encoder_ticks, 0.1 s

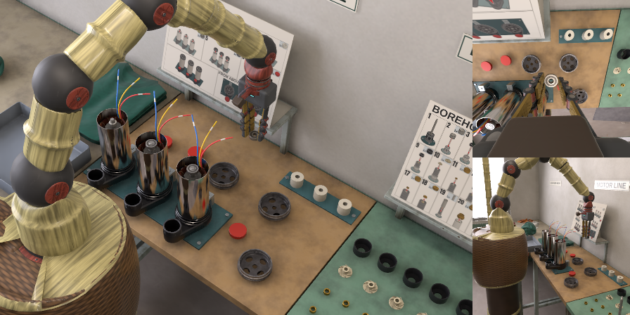R joints 13 22 31 83 0 43 -13, 627 -133 277, 1 -1 -100, 1 -100 1, 30. Torso joints 390. Base. Camera -481 -851 1594, 56 39 -73, 60 -80 4
2190,2298,2403,2995,2043,2535,1901,30,390,0,0,2048

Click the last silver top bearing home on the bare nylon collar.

2141,2249,2403,3033,2048,2552,1946,20,390,0,0,2048
